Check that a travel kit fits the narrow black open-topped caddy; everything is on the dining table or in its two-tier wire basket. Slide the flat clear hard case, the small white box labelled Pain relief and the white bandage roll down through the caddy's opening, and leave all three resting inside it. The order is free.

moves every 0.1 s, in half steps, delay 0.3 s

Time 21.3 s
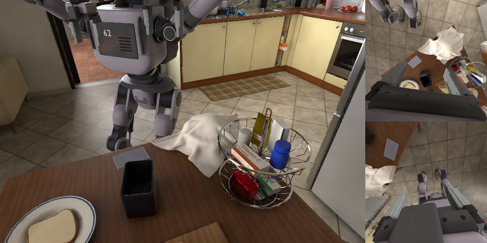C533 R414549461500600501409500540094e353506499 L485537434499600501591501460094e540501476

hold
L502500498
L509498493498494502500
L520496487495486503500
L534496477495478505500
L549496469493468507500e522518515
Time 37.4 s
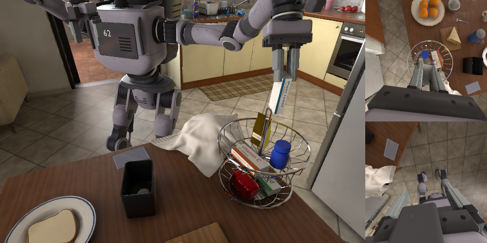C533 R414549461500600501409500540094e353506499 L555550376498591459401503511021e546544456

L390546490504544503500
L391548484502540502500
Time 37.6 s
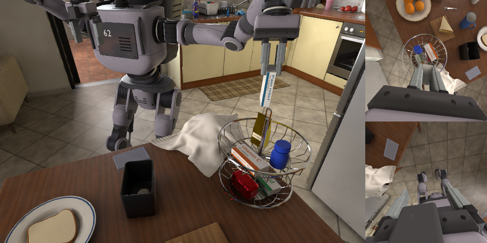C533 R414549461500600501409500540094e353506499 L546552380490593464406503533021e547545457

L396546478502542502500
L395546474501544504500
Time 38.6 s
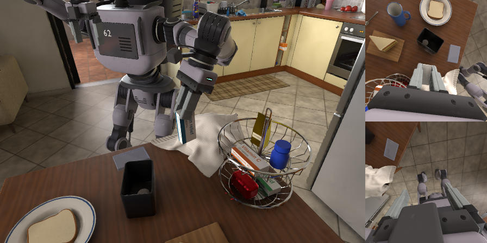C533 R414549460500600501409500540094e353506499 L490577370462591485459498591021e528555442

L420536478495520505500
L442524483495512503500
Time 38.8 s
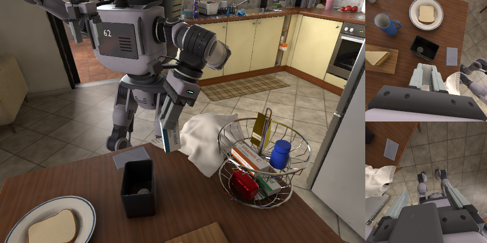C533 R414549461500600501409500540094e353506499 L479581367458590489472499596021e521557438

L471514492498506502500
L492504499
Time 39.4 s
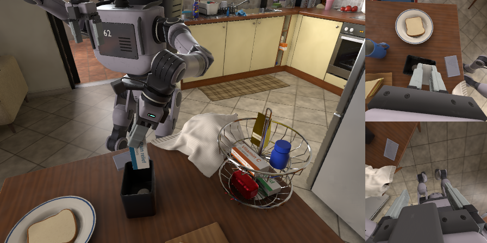C533 R414549460500600501409500540094e353506499 L463588364453588492485501599021e511558434

L498538500
L498554500
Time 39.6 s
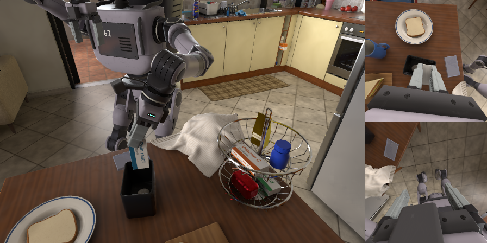C533 R414549461500600501409500540094e353506499 L463588364453588492485501599021e511558434

L500564500
L500574500
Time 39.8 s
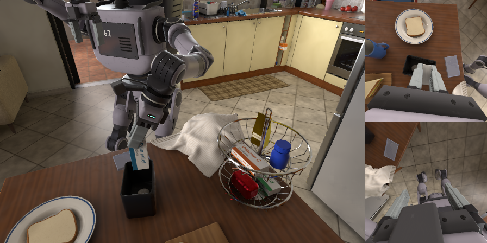C533 R414549461500600501409500540094e353506499 L463591364453588492485501599021e511560435

L500580500
L500572500
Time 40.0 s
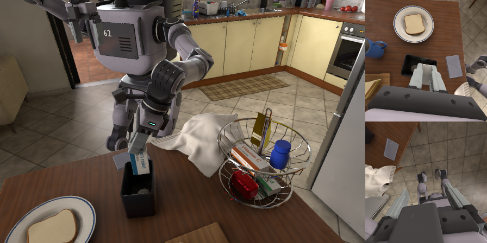C533 R414549460500600501409500540094e353506499 L463597364453588492485501599021e512563435

L500556500
L500538500
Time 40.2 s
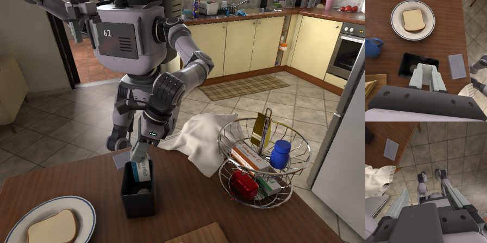C533 R414549461500600501409500540094e353506499 L463605364453588492485501599021e512566436

L500524500498500498510
L500512498498500498508
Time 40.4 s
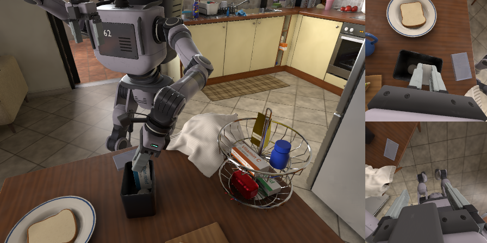C533 R414549460500600501409500540094e353506499 L462613364453588492485501599021e511569437

L500504500500500500500
hold
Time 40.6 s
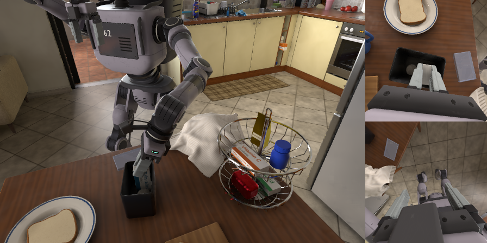C533 R414549460500600501409500540094e353506499 L462616364453588492485501599021e511570437

hold
hold
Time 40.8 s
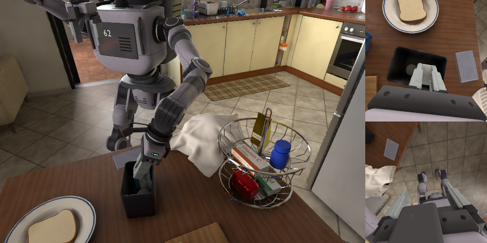C533 R414549461500600501409500540094e353506499 L462617364454588492485502599025e511570437

hold
hold
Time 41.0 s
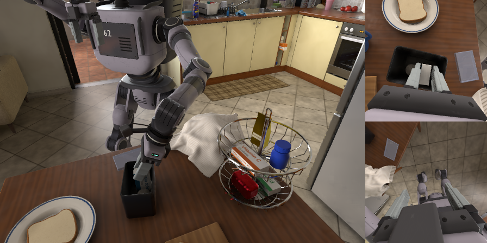C533 R414549460500600501409500540094e353506499 L462618364454588492485501599029e511570437

hold
L500472500
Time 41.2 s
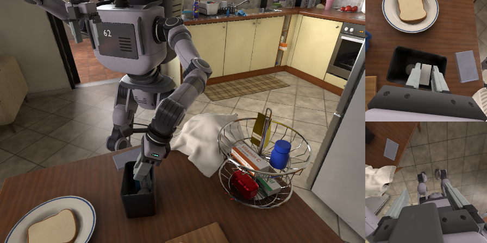C533 R414549461500600501409500540094e353506499 L462618364454588492485501599029e511570437

L499446504500498500540
L496432524500490502540
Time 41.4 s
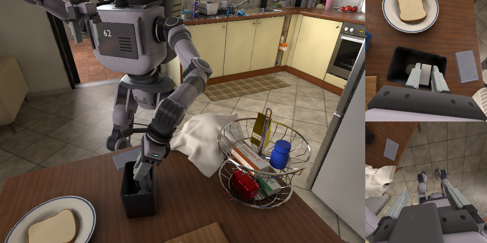C533 R414549460500600501409500540094e353506499 L462617364454588492485501599029e511570437

L493438549500484502540
L489466575500480502540
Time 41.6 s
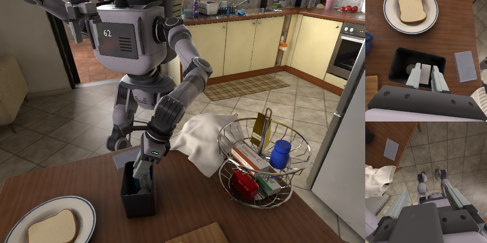C533 R414549460500600501409500540094e353506499 L462612364454588492485501599029e512568437

L484500595499480504533
L483528603499484504500
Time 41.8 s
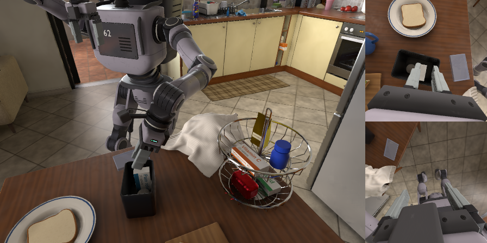C533 R414549460500600501409500540094e353506499 L462605369454588488479502598061e519568439

L483540601501486504500e565512554
L484550597501486504500
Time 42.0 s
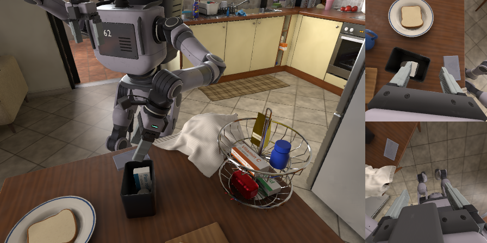C533 R414549461500600501409500540094e353506499 L460605378454587484471502596094e528569445

L484556593501486504500
L486566581501486504500
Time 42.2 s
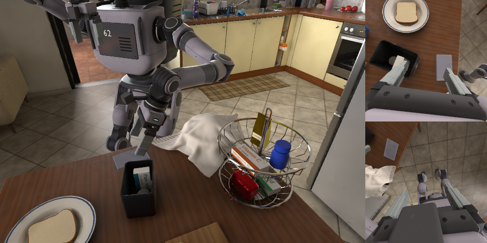C533 R414549461500600501409500540094e353506499 L459609389454587482466502594094e535570450

L488576567499486504500
L494574540500490502500
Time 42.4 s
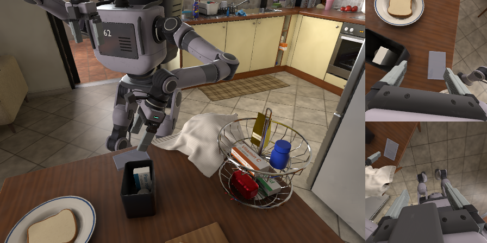C533 R414549461500600501409500540094e353506499 L457614399453586479461501592094e540570455

L500560516
L500536502502498502500
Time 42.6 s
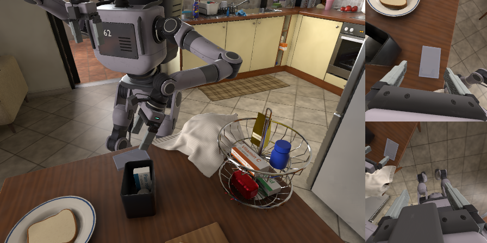C533 R414549461500600501409500540094e353506499 L456622406453585476456501590094e543571458

hold
L500502500500500500500
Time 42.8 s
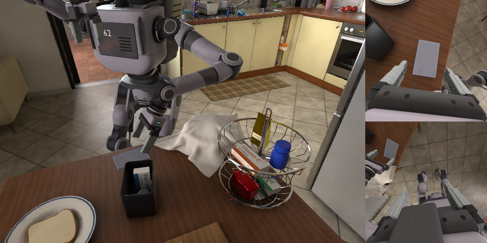C533 R414549461500600501409500540094e353506499 L456629408453585476454500589094e543573460

hold
hold
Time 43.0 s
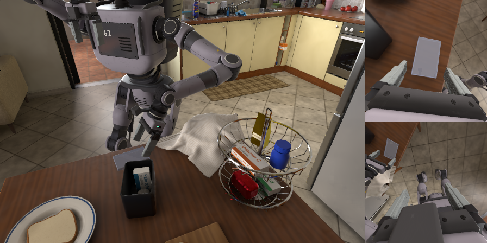C533 R414549461500600501409500540094e353506499 L456631409453585476454500589094e543574460

L498512498
L496524497
L496528499500502500500
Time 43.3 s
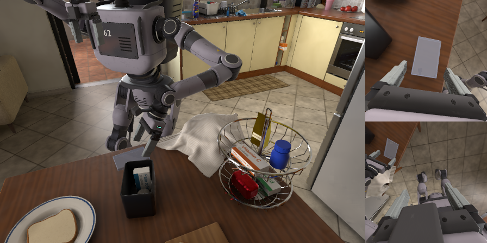C533 R414549461500600501409500540094e353506499 L456631409453585476454500589094e543574460

L498524500
L500520500
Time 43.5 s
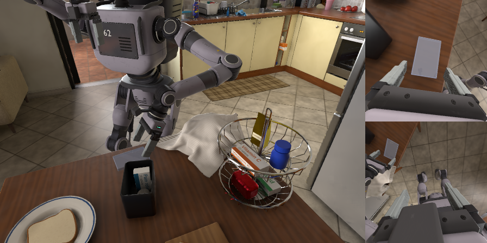C533 R414549461500600501409500540094e353506499 L456632408453585476454500589094e542575460

L500516500
L500510500
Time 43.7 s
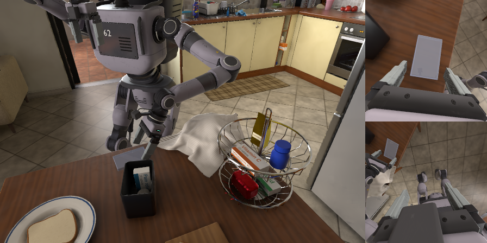C533 R414549460500600501409500540094e353506499 L455635408453585476455500589094e542576460

hold
hold
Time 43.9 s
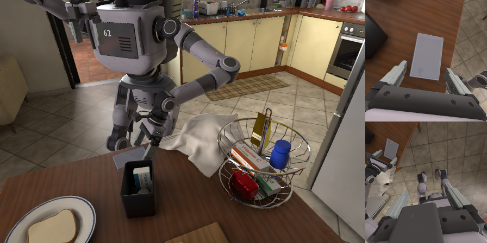C533 R414549461500600501409500540094e353506499 L455637408453585476455500589094e541577460

L500500500500500500473
hold
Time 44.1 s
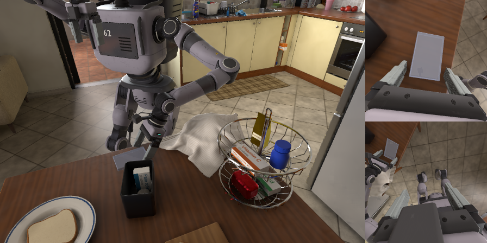C533 R414549460500600501409500540094e353506499 L455638408453585476455500589094e541577460

hold
hold
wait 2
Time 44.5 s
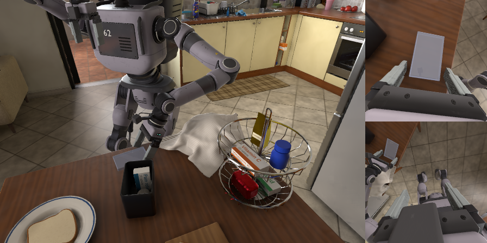C533 R414549461500600501409500540094e353506499 L455638408453585476455500589094e541577460

hold
hold
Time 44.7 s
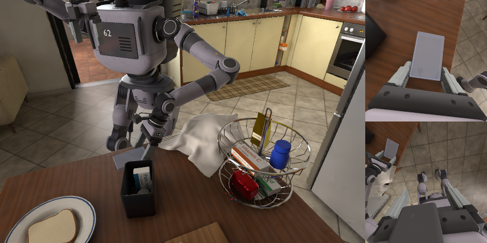C533 R414549461500600501409500540094e353506499 L455638408453585476455500589074e541577460

L500474500500498500490
L500446498502496502500
L499418494512480512500
L500404486525460520500
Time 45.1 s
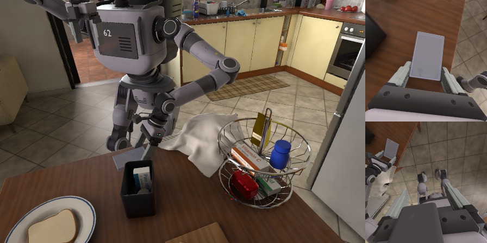C533 R414549460500600501409500540094e353506499 L455638408453585476455500589074e542576460

L500398476532450527500
L501402466534446529500
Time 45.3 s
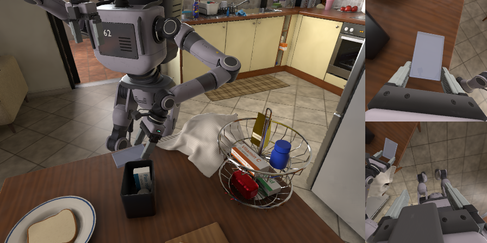C533 R414549461500600501409500540094e353506499 L455631408452584476452498588074e543573460

L502410458536446530500
L503412450538446530500
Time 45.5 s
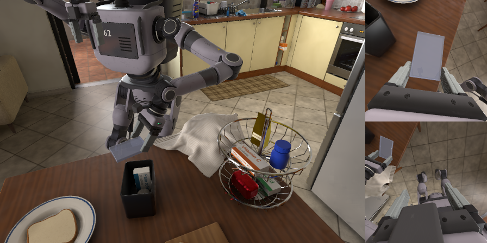C533 R414549461500600501409500540094e353506499 L455620406449583476439484577074e544571459

L504414446540448530500
L505416440542448531500
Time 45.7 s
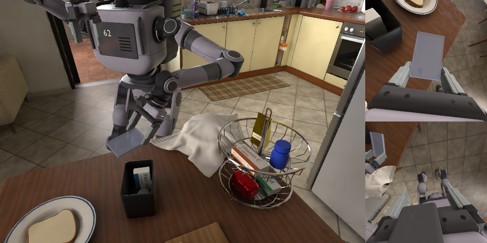C533 R414549461500600501409500540094e353506499 L455610402445580477427468561074e544569458

L505420438542450529500
L505426440544450529500
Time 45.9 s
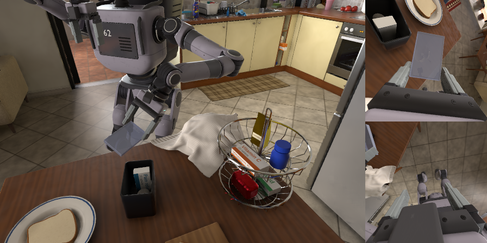C533 R414549461500600501409500540094e353506499 L456600397441578477422452540074e542569456

L507428440544452529500
L507432440546452529500
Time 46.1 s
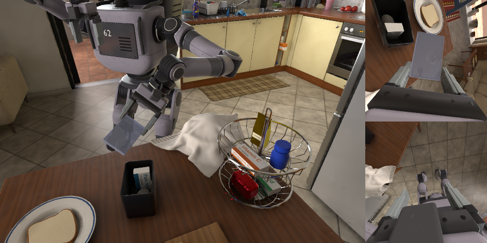C533 R414549461500600501409500540094e353506499 L456591390437575478422439516074e538568452

L505436442547454527500
L504440444548454527500
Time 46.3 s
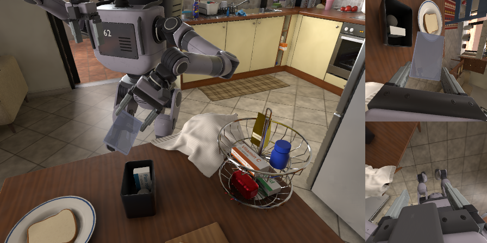C533 R414549461500600501409500540094e353506499 L457584384434572479428431491074e534568449

L504448446550456528500
L506460448550456528500
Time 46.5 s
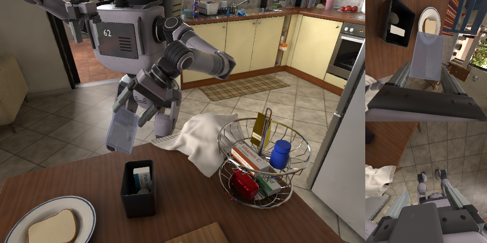C533 R414549461500600501409500540094e353506499 L457576377430569479439428467074e530566445

L505476454550458528500
L504488458552460528500
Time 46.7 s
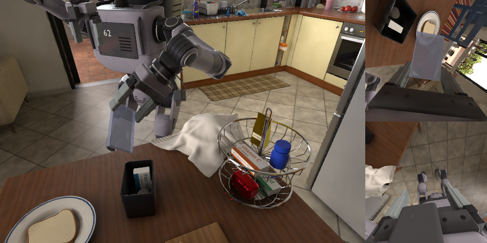C533 R414549461500600501409500540094e353506499 L458570371427566480453431445074e525564441

L503506464555460526500
L502528470553462526500
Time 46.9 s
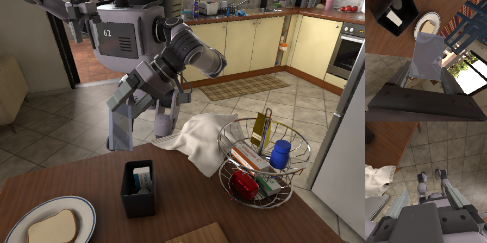C533 R414549460500600501409500540094e353506499 L458566366424562480469439427074e521562439

L501558480547468523500
L502578488538476518500
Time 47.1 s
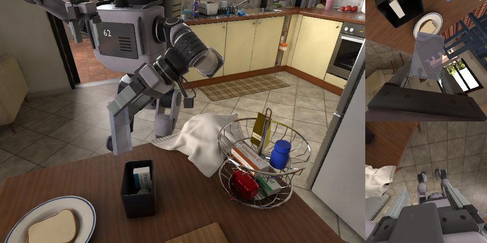C533 R414549461500600501409500540094e353506499 L458565362421558481487453413074e518560437

L501576496523486509500
L500558500
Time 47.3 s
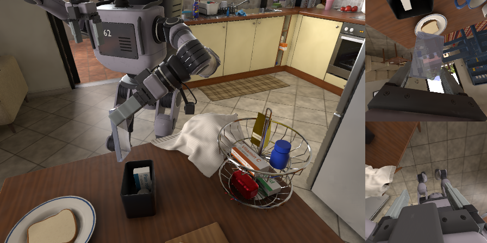C533 R414549461500600501409500540094e353506499 L459569359418555481503471404074e517563437

L500530500
L500510500
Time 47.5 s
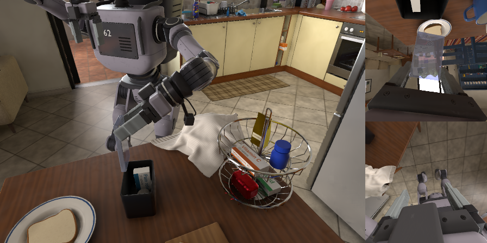C533 R414549460500600501409500540094e353506499 L459578358417553482511484402074e517566438

hold
hold
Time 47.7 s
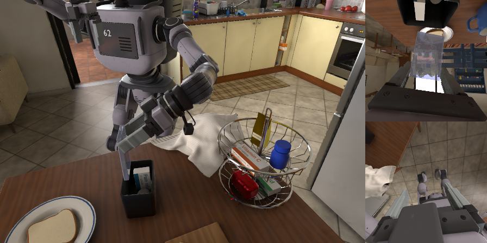C533 R414549460500600501409500540094e353506499 L459584358417552482512486402074e517568439

L498520500
L496540499
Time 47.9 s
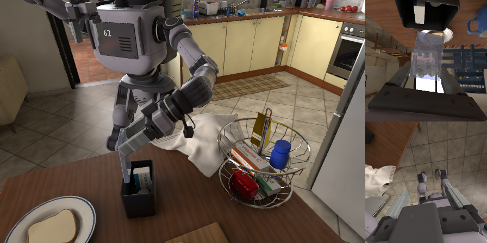C533 R414549461500600501409500540094e353506499 L459584358417552482512485402074e517568439

L496556497
L498564498
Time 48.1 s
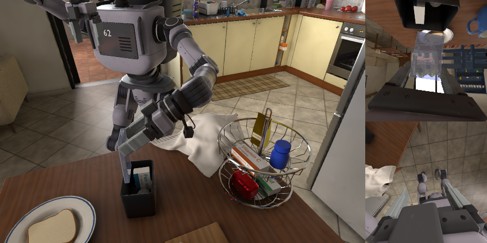C533 R414549461500600501409500540094e353506499 L458586358417553482512485402074e517569439

L500576500
L500582500
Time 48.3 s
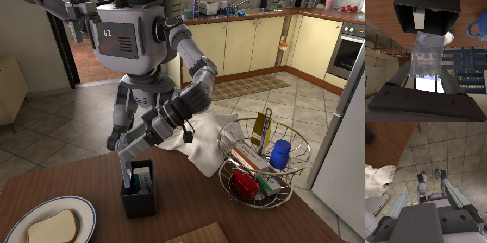C533 R414549460500600501409500540094e353506499 L458591358417552482512485402074e516571439

L500572500
L500556500
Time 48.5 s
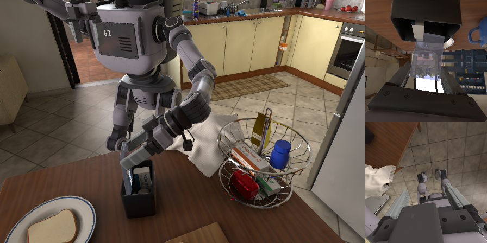C533 R414549461500600501409500540094e353506499 L458599358417552482512485402074e515573440

L502538500
L500528500500500500510
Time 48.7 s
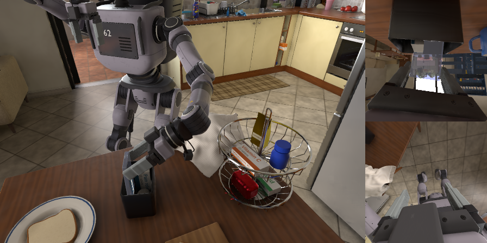C533 R414549460500600501409500540094e353506499 L458607358417552482512485402074e513576440

L500514500500500500508
L500504500
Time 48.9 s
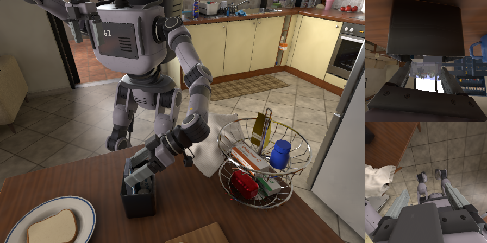C533 R414549461500600501409500540094e353506499 L458612358417552482512485402074e511577440

hold
hold
